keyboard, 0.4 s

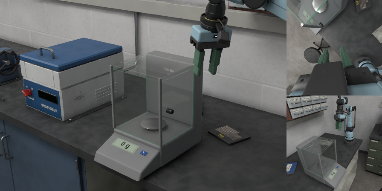R 162 370 1095, -10 98 15, 94 5 33, 36. Camera 724, -1 38 93, 100 2 0

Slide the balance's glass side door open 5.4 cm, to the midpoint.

> a34 f59 w26 i9 q13 j4
